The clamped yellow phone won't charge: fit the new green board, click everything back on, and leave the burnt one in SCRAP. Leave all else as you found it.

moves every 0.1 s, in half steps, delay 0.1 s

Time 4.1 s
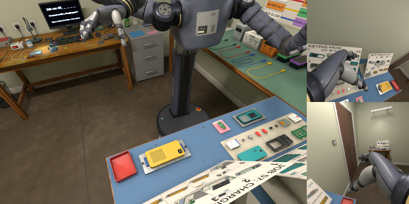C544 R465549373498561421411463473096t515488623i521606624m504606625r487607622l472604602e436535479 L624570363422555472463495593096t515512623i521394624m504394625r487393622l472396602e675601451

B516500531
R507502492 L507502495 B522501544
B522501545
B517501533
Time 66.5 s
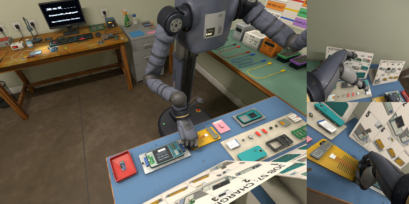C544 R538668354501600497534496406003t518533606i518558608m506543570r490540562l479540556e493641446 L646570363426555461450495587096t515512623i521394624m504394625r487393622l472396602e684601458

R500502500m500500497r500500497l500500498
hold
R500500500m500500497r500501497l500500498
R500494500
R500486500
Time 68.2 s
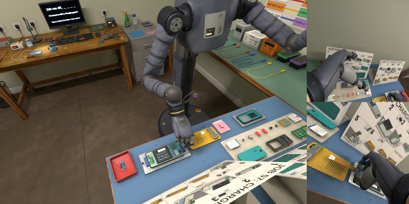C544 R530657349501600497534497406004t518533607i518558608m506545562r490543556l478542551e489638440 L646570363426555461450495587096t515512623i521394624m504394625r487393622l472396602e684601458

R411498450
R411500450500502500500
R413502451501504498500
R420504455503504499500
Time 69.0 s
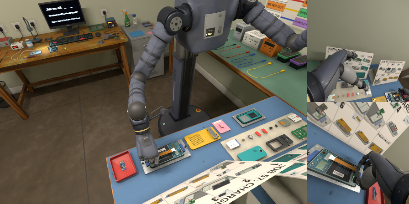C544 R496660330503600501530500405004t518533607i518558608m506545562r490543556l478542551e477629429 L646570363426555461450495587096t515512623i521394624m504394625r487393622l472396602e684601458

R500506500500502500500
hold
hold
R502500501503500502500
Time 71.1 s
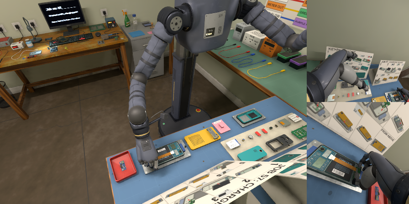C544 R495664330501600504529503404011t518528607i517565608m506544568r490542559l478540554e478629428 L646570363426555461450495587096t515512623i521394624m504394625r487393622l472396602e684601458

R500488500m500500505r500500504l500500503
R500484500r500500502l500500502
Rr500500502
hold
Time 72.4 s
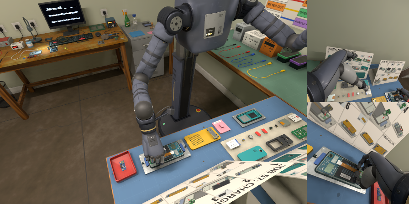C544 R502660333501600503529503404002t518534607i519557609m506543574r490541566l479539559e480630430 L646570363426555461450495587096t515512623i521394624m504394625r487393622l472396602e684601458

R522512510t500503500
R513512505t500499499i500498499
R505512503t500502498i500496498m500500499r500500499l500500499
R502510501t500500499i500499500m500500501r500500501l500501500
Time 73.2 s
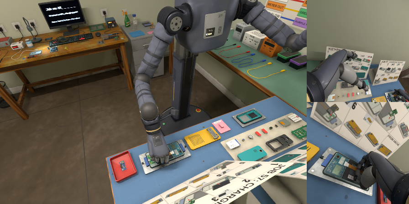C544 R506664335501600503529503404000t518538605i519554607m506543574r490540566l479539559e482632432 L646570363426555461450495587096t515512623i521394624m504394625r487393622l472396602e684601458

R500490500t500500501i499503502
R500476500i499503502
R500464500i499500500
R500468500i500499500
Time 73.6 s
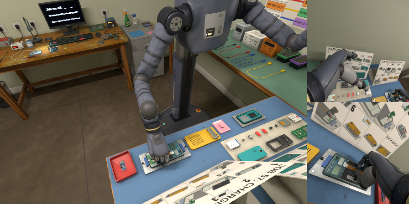C544 R506661335501600503529503404000t518538606i518557608m506543574r490540566l479539560e481632431 L646570363426555461450495587096t515512623i521394624m504394625r487393622l472396602e684601458

R500484500
hold
hold
R517494510501486498500t500491500i499508499
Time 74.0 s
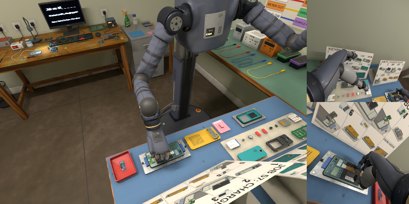C544 R506658335501600503529503404000t518538606i519556608m506543574r490540566l479539560e480631430 L646570363426555461450495587096t515512623i521394624m504394625r487393622l472396602e684601458

R536490521499470497500t499487501i498513499
R547492527498464499500t499488501
R549496527498464499500
R548498526498464499500t500498499i500502500
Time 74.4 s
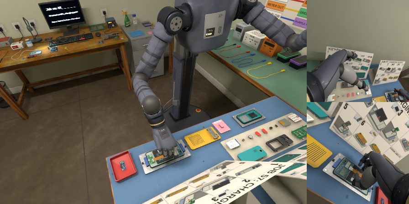C544 R515656340501600503552502414017t517525607i517569607m506543574r490540566l479539560e479630430 L646570363426555461450495587096t515512623i521394624m504394625r487393622l472396602e684601458

R548498526499464497500
R548498526499464497500
R548500526499464497500
R548500526498464499500e508502491
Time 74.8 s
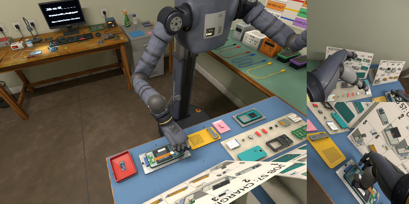C544 R524656345501600502571501429017t517525606i517570608m506543574r490540566l479539560e478629430 L646570363426555461450495587096t515512623i521394624m504394625r487393622l472396602e684601458

R548500526498464499500
R549500527501464498500
R548498526501464498500
R547500527499464497500
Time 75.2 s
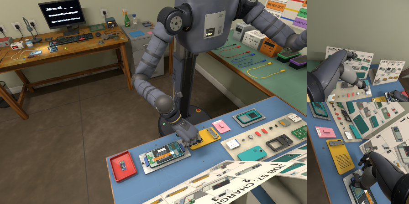C544 R535656350501600502587500451017t517525606i517570608m506543574r490540566l479539560e479629427 L646570363426555461450495587096t515512623i521394624m504394625r487393622l472396602e684601458

R547500527499464497500
R548500526499464497500
R548500526498464499500
R548500526498464499500
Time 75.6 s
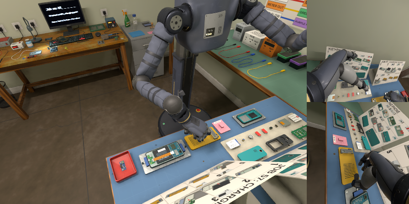C544 R547656357502600501598499480017t517525606i517570608m506543574r490540566l479539560e482629422 L646570363426555461450495587096t515512623i521394624m504394625r487393622l472396602e684601458

R548498526499464497500
R548500526501464498500
R547502527501464498500
R548502526499464497500
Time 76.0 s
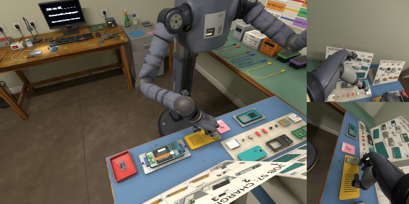C544 R556656361502600501600498505017t517525606i517570608m506543574r490540566l479539560e486629418 L646570363426555461450495587096t515512623i521394624m504394625r487393622l472396602e684601458

R546504525498466499500
R539510520498470499500
R528516516498476499500e527508493
R516512509501488498500e517506498
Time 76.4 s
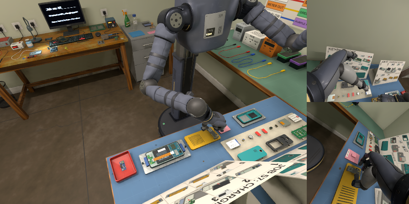C544 R565658366503600501596497529017t517525606i517570608m506543574r490540566l479539560e492629413 L646570363426555461450495587096t515512623i521394624m504394625r487393622l472396602e684601458

R505504503501496498500e507502500
hold
hold
R497518501
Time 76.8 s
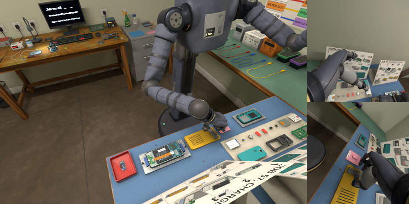C544 R567659367504600501595496532017t517525606i517570608m506543574r490540566l479539560e494630413 L646570363426555461450495587096t515512623i521394624m504394625r487393622l472396602e684601458

R499536502
R499538502
R500530500
R500518500
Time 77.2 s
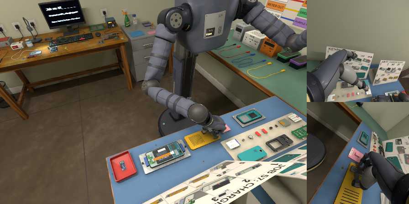C544 R566665367504600501595496532017t517525606i517570608m506543574r490540566l479539560e494631415 L646570363426555461450495587096t515512623i521394624m504394625r487393622l472396602e684601458

hold
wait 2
Rt500505500i500495500
hold
Ri500495500
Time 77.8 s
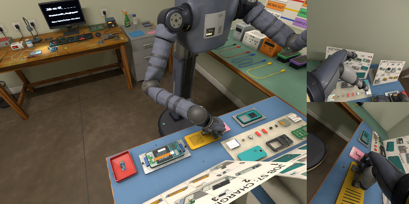C544 R566667367504600501595496532016t517526606i517569608m506543574r490540566l479539560e494631415 L646570363426555461450495587096t515512623i521394624m504394625r487393622l472396602e684601458

Ri500495500
Rt500501500i500495500
Rt500501500i500495500
Rt500499499i500499499
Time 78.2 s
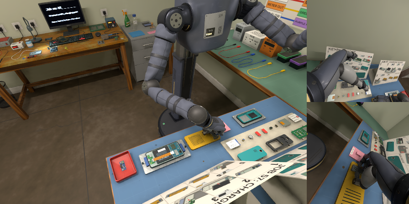C544 R566667367504600501595496532009t517529606i518562608m506543574r490540566l479539560e494631415 L646570363426555461450495587096t515512623i521394624m504394625r487393622l472396602e684601458

Rt500502498i500498498m500500498r500500498l500500498
Rm500500497r500500497
Rt501504499i501496499m500500497l501500497
Rm500500497r500500497
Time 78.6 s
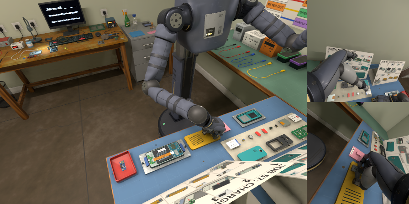C544 R566667367504600501595496532008t517530605i518562607m507543572r490540564l479539558e494631415 L646570363426555461450495587096t515512623i521394624m504394625r487393622l472396602e684601458

Rm500500497r500500497l501500497
Rm500500497
R500496500r500501498l500501498
R500490500
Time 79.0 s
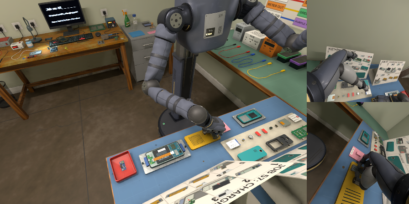C544 R566667367504600501595496532006t518532606i518561608m507543569r490540561l479539555e494631415 L646570363426555461450495587096t515512623i521394624m504394625r487393622l472396602e684601458

R500482500t499503499i500495498m500501499
R499478502
R499476502
R500474500
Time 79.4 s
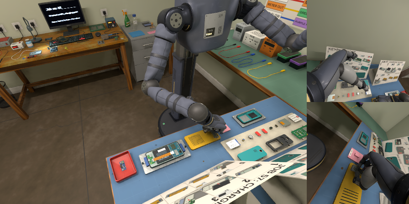C544 R566663367504600501595496532005t518532606i518560608m507544567r490541560l479540554e494631415 L646570363426555461450495587096t515512623i521394624m504394625r487393622l472396602e684601458

R500478500
R500488500
hold
hold
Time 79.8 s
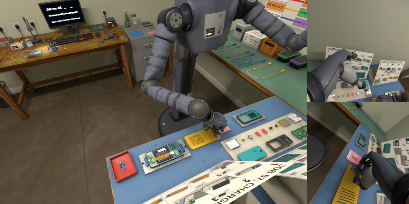C544 R566659367504600501595496532005t518532606i518560608m507544567r490541560l479540554e493630413 L646570363426555461450495587096t515512623i521394624m504394625r487393622l472396602e684601458

hold
R475492488
R447484476499500502500
R421488465
R407494457
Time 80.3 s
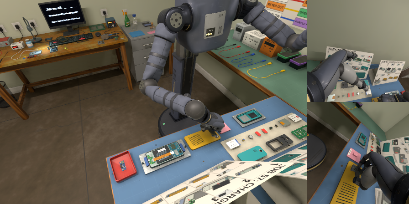C544 R561658365503600501595497532005t518532606i518560608m507544567r490541560l479540554e490628413 L646570363426555461450495587096t515512623i521394624m504394625r487393622l472396602e684601458

R402498454499498502500
R399500455e466474494
R399500455
R399500455
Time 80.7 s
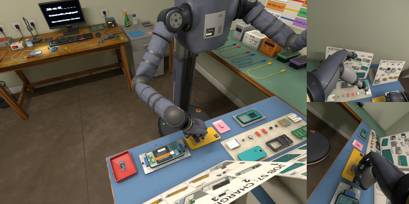C544 R540657355503600500594497533005t517532606i518560608m507544567r490541560l479540554e481622412 L646570363426555461450495587096t515512623i521394624m504394625r487393622l472396602e684601458

R399500455501498503500
R400500453
R400498453498500503500
R402500454
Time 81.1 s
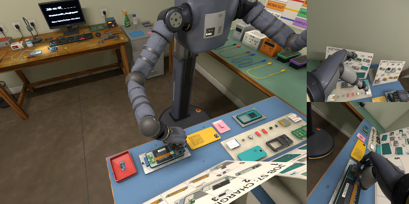C544 R517657345502600501594498534005t517532606i518560608m507544567r490541560l479540554e476615408 L646570363426555461450495587096t515512623i521394624m504394625r487393622l472396602e684601458

R407504457
R417508463499498502500
R445518475
R472526488
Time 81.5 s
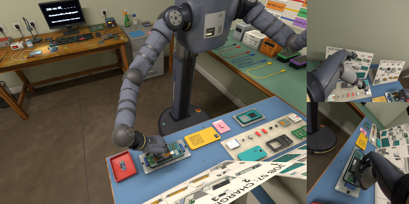C544 R497658336501600500594499534005t517532606i518560608m507544567r490541560l479540554e475607402 L646570363426555461450495587096t515512623i521394624m504394625r487393622l472396602e684601458

R493518496
R500506500
R500500500499500502500
hold
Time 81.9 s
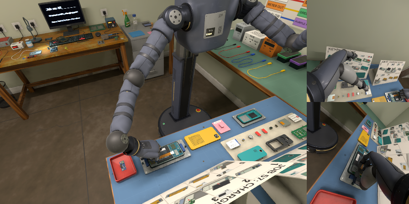C544 R493661335501600500594499534005t517532606i518560608m507544567r490541560l479540554e477606399 L646570363426555461450495587096t515512623i521394624m504394625r487393622l472396602e684601458

R500500500
hold
hold
R502502501500502500500
R500506500
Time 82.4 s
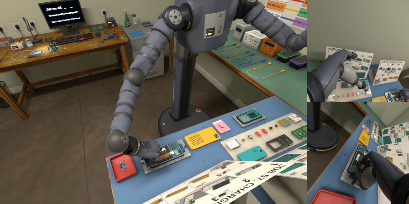C544 R493662334500600499594500534005t517532606i518560608m507544567r490541560l479540554e477606400 L646570363426555461450495587096t515512623i521394624m504394625r487393622l472396602e684601458

R500508500
R500508500
R500508500
R500508500
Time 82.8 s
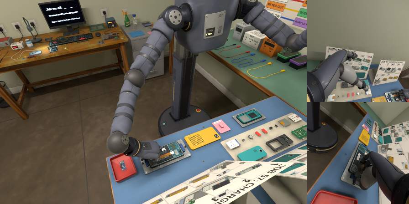C544 R493663334500600499594500533005t517532606i518560608m507544567r490541560l479540554e477607400 L646570363426555461450495587096t515512623i521394624m504394625r487393622l472396602e684601458

R500508500
hold
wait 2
R500502500
R500500500
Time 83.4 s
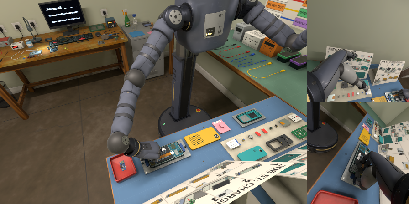C544 R493664334500600499594500533005t517532606i518560608m507544567r490541560l479540554e478607399 L646570363426555461450495587096t515512623i521394624m504394625r487393622l472396602e684601458

R500498500
R500496500
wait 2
R500500500t501502499i501497498
R500502500t500498500i500502499m500500502r499500502l500500502
R500504500t500493501i499508500m500501504l500500503
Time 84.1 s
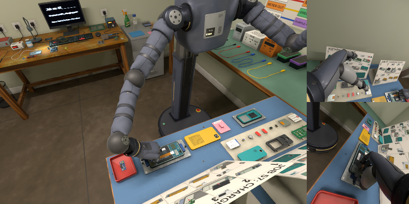C544 R493664334500600499594500533005t518532606i518560608m507544567r490541560l479540554e478607399 L646570363426555461450495587096t515512623i521394624m504394625r487393622l472396602e684601458

R500502500t499492500i498510500m500500506l500500503
R500494500t499491501i498510501r500500502
R500486500500502500500i499507500m500499503r500500502l500500502
R501480498500516500500t500499500i500502500r500500502
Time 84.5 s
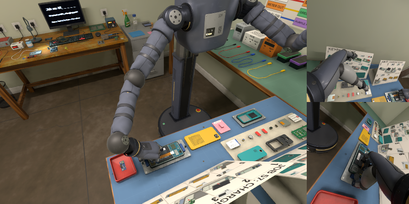C544 R493663334500600499594500533019t517524606i517570608m507544573r490541563l479540557e478607399 L646570363426555461450495587096t515512623i521394624m504394625r487393622l472396602e684601458

R501478498500532500500i500499500r500500502
R501480498500538500500l500499501
R502484497500538500500r500499501
R502486497500538500500r500499501l501499501
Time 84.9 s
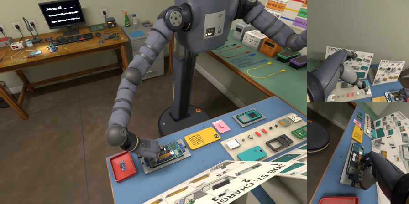C544 R494658334500600499600500507019t517524606i517570608m507544574r490541565l478539559e472609406 L646570363426555461450495587096t515512623i521394624m504394625r487393622l472396602e684601458

R503486495500538500500
R502486497498538499500
R502486497498538499500
R502486497500540500500
